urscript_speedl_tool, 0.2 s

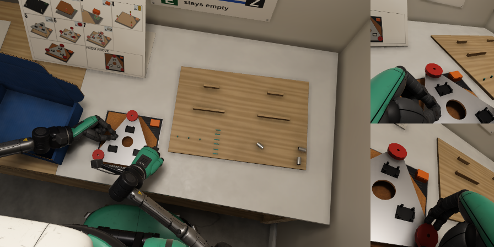R -126 1095 219, 0 100 1, 48 -1 88, 31, tips 15 23 124, 24 69 125, 6 69 125, -10 43 56, -22 42 51. L -241 1103 308, 74 61 -28, -35 1 -93, 0, tips 16 -46 122, 17 -53 126, 6 -45 63, -10 -43 56, -22 -42 51. Base. Camera 1146, 0 95 31, 100 0 0

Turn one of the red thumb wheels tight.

speedl(in_tool([0.000, 0.000, 0.000, 0.00, 0.00, 0.00]), a=5) # right
rq_move(214) # right
set_thumb([0.000, 0.000, 0.000]) # right
set_index([0.000, 0.000, 0.000]) # right
set_middle([0.000, 0.000, 0.000]) # right
set_ring([0.000, 0.000, 0.000]) # right
set_little([0.000, 0.000, 0.000]) # right
speedl(in_tool([0.000, 0.000, 0.000, 0.00, 0.00, 0.00]), a=5) # left
rq_move(255) # left
set_thumb([0.003, 0.007, -0.003]) # left
set_index([0.000, -0.006, -0.001]) # left
set_middle([0.000, 0.000, 0.000]) # left
set_ring([0.000, 0.000, 0.000]) # left
set_little([0.000, 0.000, 0.000]) # left
set_base([0.000, 0.000, 0.00])
